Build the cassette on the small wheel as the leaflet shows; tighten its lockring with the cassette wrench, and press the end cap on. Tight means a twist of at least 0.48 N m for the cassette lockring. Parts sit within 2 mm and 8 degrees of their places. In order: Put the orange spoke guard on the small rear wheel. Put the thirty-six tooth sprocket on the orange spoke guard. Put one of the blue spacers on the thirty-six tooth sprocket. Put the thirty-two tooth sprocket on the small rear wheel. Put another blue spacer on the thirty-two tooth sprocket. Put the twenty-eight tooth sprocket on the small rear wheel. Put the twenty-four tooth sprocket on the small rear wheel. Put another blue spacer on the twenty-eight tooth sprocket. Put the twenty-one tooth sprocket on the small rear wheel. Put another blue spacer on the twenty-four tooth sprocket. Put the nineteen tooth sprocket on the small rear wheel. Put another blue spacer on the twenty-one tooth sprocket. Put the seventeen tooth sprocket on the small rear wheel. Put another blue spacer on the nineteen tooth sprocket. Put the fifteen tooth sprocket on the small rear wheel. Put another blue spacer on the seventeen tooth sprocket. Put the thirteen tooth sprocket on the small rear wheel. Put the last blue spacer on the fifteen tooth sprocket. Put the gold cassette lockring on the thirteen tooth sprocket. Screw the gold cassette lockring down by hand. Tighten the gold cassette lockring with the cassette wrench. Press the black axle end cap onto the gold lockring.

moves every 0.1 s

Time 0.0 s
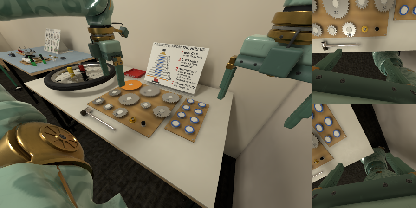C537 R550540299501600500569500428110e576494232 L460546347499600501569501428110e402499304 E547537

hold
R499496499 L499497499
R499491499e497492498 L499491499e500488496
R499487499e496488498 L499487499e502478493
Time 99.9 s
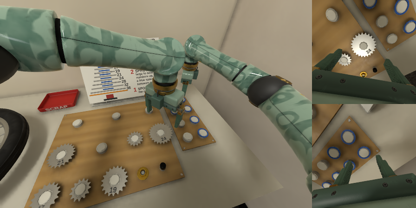C543 R536594374500600500526500597061e579550317 L505582320501600500582500443110e446510282 E486543

Re500500500 L500513499500498500500e497513505
R500501499 L499527499500496500500e498522509
R499513500 L499539500500494500500
R500524501 L500543500500493500500
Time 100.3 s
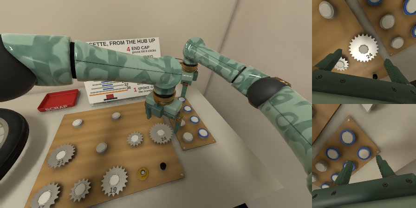C543 R536597374500600500526500597061e579551317 L505594319500600500586500449110e445517284 E486543

R500526500 L500537499501495500500
R500522500 L500527499501497500500
R499518500 L500519499
R500515500 L500515499
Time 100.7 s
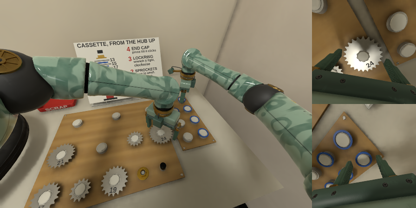C543 R536605374500600500526500597061e578557316 L505605319500600500588500452110e447524286 E486543

R500509499 L500509499
R500503499500500500475 L500503499500500500482
hold
hold
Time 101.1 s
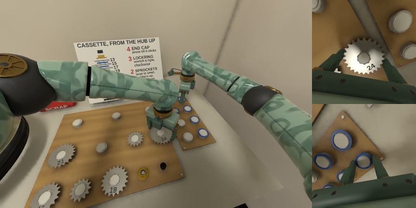C543 R536608374500600500526500597043e578558316 L505608319500600500588500452099e447526286 E486543

hold
R500497499 L501497499
R500488499 L501488499500501500490
R500476499500500500490 L501476499500502500500
R501460499 L500460499500504500500
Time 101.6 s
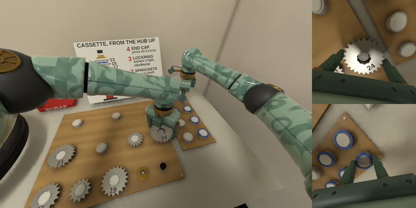C543 R536603374500600500526500597043e578555316 L505603319500600500587500451099e446523286 E486543

R501449499 L500448499500506500500
R500451499 L500450500500507500500
R500462499 L500462499500505500500
R500480499 L500479500499503500500
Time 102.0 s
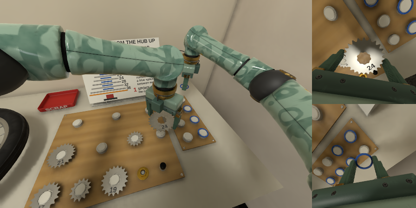C543 R536585374500600500526500597043e578545318 L505584319500600501583500444099e444514283 E486543

hold
R500499500
hold
hold
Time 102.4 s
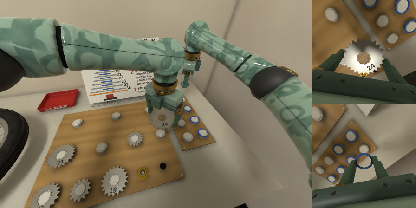C543 R536583374500600500526500597043e578544317 L505582319500600500582500443099e444513283 E486543

hold
L500499499 B500504500
B500512500
B500521500
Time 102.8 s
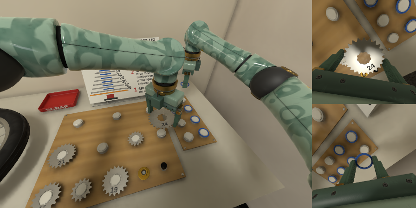C543 R536583374500600500526500597043e577544317 L505582319500600500582500443099e444513283 E486543

B500530500
B500539500
B500546500
B500553500
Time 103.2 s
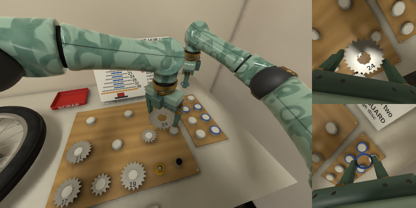C543 R536583374500600500526500597043e578544317 L505582319500600500582500443099e444513283 E486543

B499559500
B499564500
B500568500
B500571500
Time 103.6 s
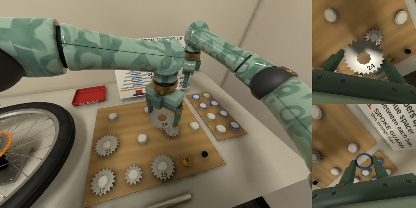C543 R536583374500600500526500597043e578544318 L505582319500600500582500443099e444513283 E486543

B500573500
B500573500
B499573500
B499571500
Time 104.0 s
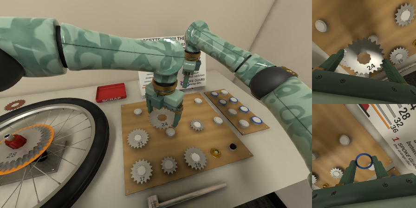C543 R536583374500600500526500597043e574544316 L505582319500600500582500443099e441513282 E486543

B500567500
B500563500
B500558500
B500552500
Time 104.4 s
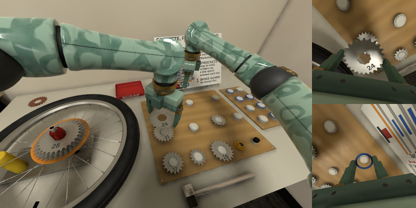C543 R536583374500600500526500597043e578544318 L505582319500600500582499443099e445513283 E486543

B500544500
B499537500
B499528500
B500519500
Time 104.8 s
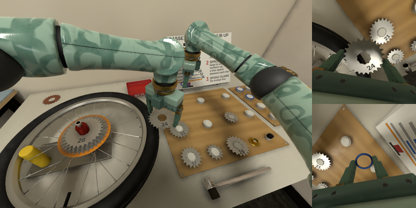C543 R536583374500600500526500597043e578544318 L505582319500600500582499443099e445513283 E486543

B500510500
hold
hold
hold
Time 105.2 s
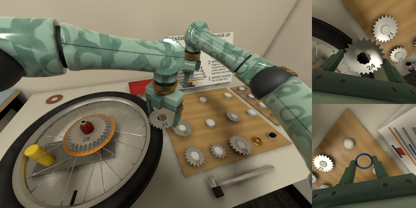C543 R536583374500600500526500597043e578544318 L505582319500600500582500443099e444513283 E486543

hold
hold
hold
R487497490 L486492496
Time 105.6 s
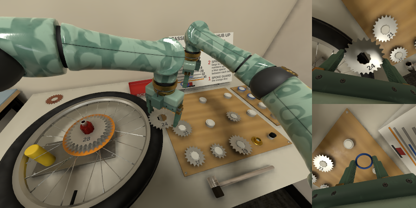C543 R536583374500600500526500597043e578544317 L505582319500600500582500443099e444513283 E486543

R472495479 L469485493
R457492468 L452477489
R448490462 L443474486
R444490459 L438472485
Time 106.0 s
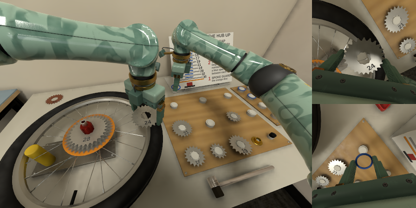C543 R520580363500600501526499597043e575542318 L488574315501600501582500443099e427507278 E486543

R443490458 L436473485
R443489458 L435479485
R443488458 L433486484
R444488458499500500500e460488501 L432492484
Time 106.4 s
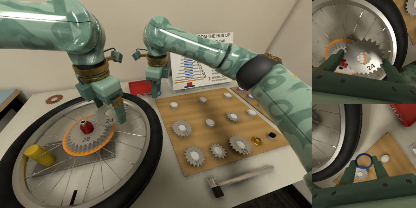C543 R497576346500600501526499597043e563536319 L461566309501600501582500443099e403503265 E486543

R444488458 L431496484
R444488459 L431498484
R444487459 L431499484
R444487458 L432499484
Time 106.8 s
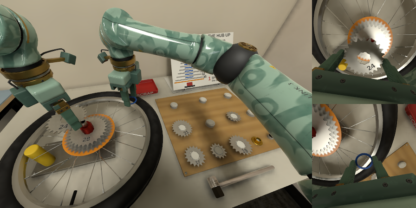C543 R474571328501600500526500597043e544530317 L433565302501600501582500443099e384508248 E486543

R445488459 L432499484499500501500
R446488460e448492479 L433499485
R449490462e450493475 L436499486
R460500470e462500479 L449499488
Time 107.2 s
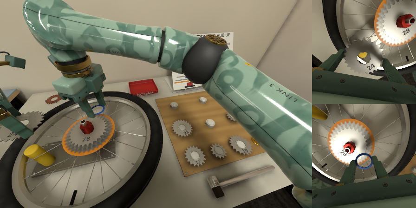C543 R452567312501600500526499597043e522525308 L405565295501600500582499443099e373516231 E486543

R474511480500500501500e476507487 L464499491
R488520491 L482500496
R496522498 L494499499
R500514499
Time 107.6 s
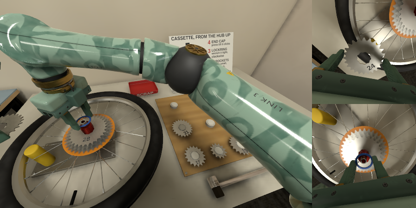C543 R444574306500600500526500597043e516529304 L395565293500600500582500443099e370518226 E486543

hold
L500499499
hold
hold
hold
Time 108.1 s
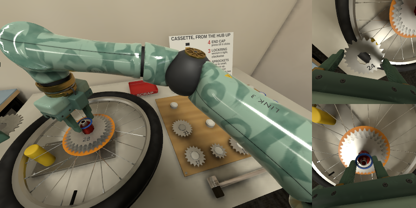C543 R444575306500600500526500597043e516530305 L395565293500600500582500443099e370518226 E486543

hold
R501500500
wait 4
R499500499
R499501498
R499503498
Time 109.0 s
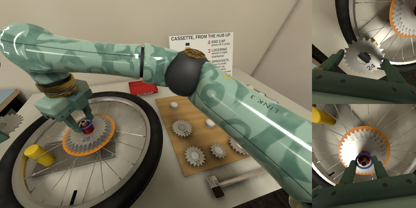C543 R444576306500600500526500597043e516530305 L395565293500600500582500443099e370518226 E486543

R500504499
R500505500
R501505500
R501505499
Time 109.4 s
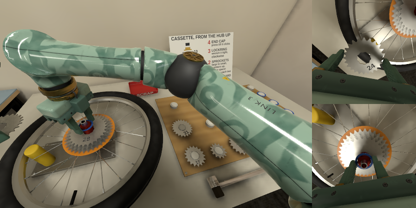C543 R444578306500600500526500597043e516531305 L395565293500600500582500443099e370518226 E486543

R500504499
R500504500
R500504500
R501505499
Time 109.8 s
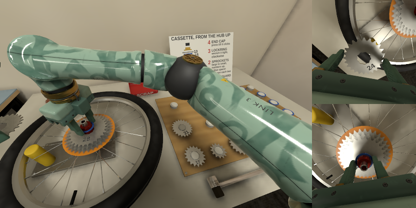C543 R444580306500600500526500597043e516533305 L395565293500600500582500443099e370518226 E486543

R501505499
R500504500
R500504500
R500504499
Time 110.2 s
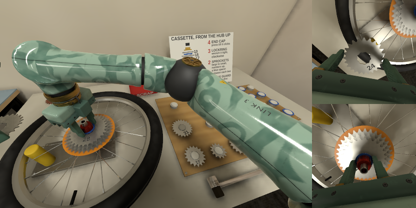C543 R444582306500600500526500597043e516534305 L395565293500600500582500443099e370518226 E486543

R500503499
hold
hold
hold
R501500500500500500511
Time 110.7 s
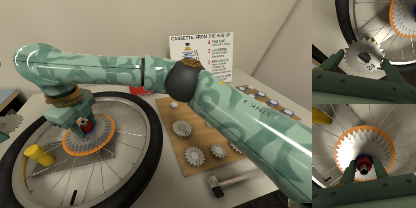C543 R444583306500600500526500597043e516535305 L395565293500600500582500443099e370518226 E486543

hold
hold
R500499499
R500491499
R500478499
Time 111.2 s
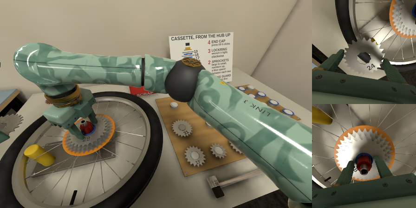C543 R444583306500600500526500597054e516534305 L395565293500600500582500443099e370518226 E486543

R502465500
R506459501
R519466505 L508499501
R538480510 L521499505
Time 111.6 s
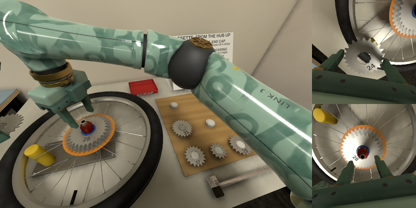C543 R447567307500600501526499597054e519524306 L396565293500600500582500443099e371518227 E486543

R554495515 L538498509e510487520
R562506518 L552498512e516481528
R564513518 L559498513
R563517518e562516516 L562499514
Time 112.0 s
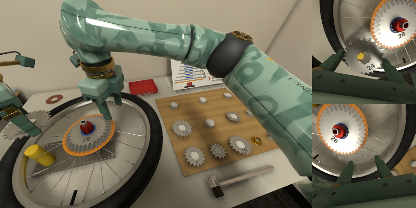C543 R470568314499600501526500597054e542525316 L415565298499600500582500443099e377512238 E486543

R563518518500499499503e561520511 L562499513
R563518518e561519505 L559500512
R563518517e560519500 L547505510
R563517517 L531513507
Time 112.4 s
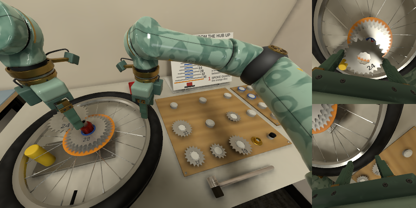C543 R496576322499600501525500597057e567533319 L439566304499600500582500443099e388506253 E486543

R556516515 L516520503
R544511512 L507522501
R528506507 L502517500
R513502503 L500508499
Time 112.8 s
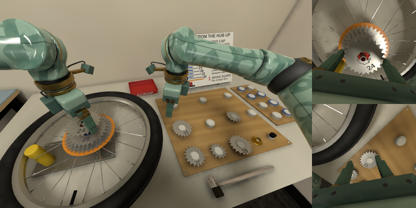C543 R515580327499600500525500597057e585538316 L443574305500600500582500443099e390509258 E486543

hold
hold
hold
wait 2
L499500499
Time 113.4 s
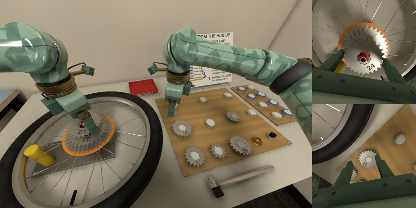C543 R515580328500600500525500597057e585538315 L443574305500600500582500443099e390510258 E486543

L499500500
L499502500
L500504500
L500505499
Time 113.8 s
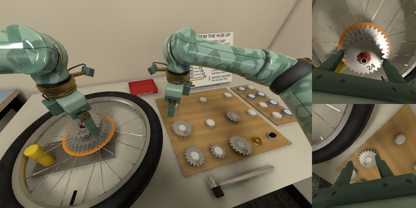C543 R515580328500600500525500597057e585538315 L443576305500600500582500443099e390510258 E486543

L500504499
L500504499
L500504499
L500504499
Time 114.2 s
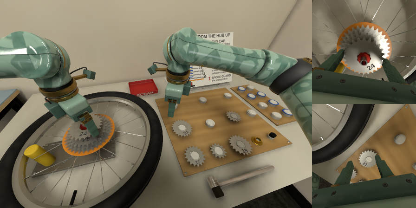C543 R515580328500600500525500597057e585538315 L443578305500600500582500443099e390512258 E486543

L500504499
L500505500
L500505500
L500504499
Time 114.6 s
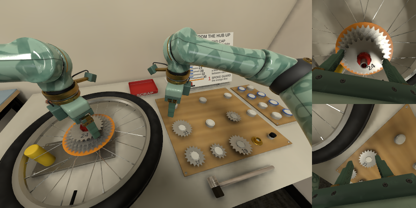C543 R515580328500600500525500597057e585538315 L443580305500600500582500443099e389513259 E486543

L500504499
L500504499
L500504499
L500502499
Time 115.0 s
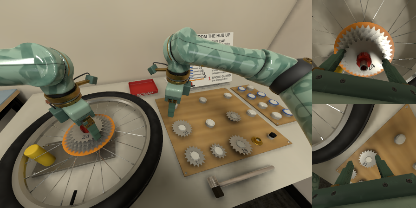C543 R515580328500600500525500597057e585538315 L443582305500600500582500443099e389514259 E486543

hold
hold
R514501503 L500500499500500500511
R529503508 L500497499
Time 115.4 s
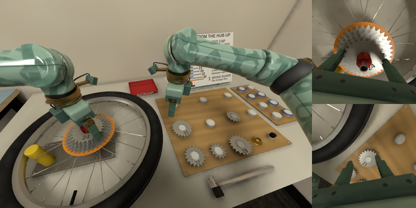C543 R517581328500600500525500597057e587538315 L443582305500600500582500443104e389514259 E486543

R546505513 L501485499
R556506516e541512478 L501471500
R562506517 L504462501
R564506517500500500503 L511462502
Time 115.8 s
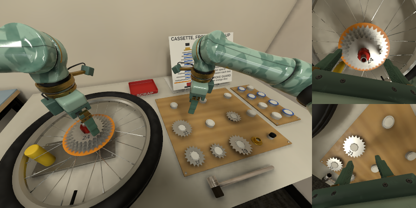C543 R539583335500600500525500597057e604543306 L443572306500600500582500443110e390509257 E486543

R564506518 L530475505
R564507518 L548491509
R564507518501500499500 L559505512
R564506518 L561514513500500500497
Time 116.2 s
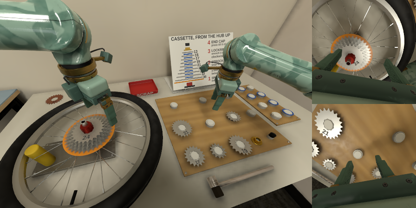C543 R565586343499600499525501597060e618545294 L460567309500600499582500443110e404503266 E486543

R563506518 L561520512
R563506518 L560524511
R563506518 L559525511501499499500
R564507518 L555524511
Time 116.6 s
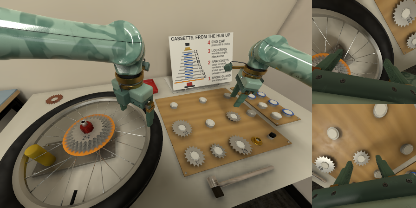C543 R592589351499600499525501597060e624545287 L485576315500600499582500443107e425508278 E486543

R564507518 L544520508e541513513
R563506518 L531514506
R560506517 L516507503
R556506516501500499503
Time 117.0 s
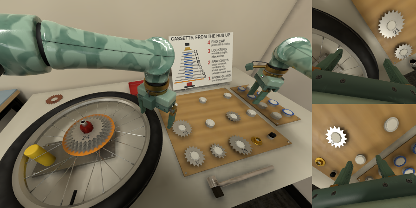C543 R618592358499600499525501597060e623546287 L499582318500600499583499444107e439512282 E486543

R543505513
R529502509 L499499500501500500500
R514501505
R504500502
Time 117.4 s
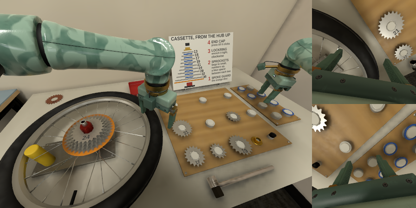C543 R632593362499600499525501597063e620547292 L499582318500600500583500444107e439512282 E486543

L500500499
hold
hold
hold
R499499500
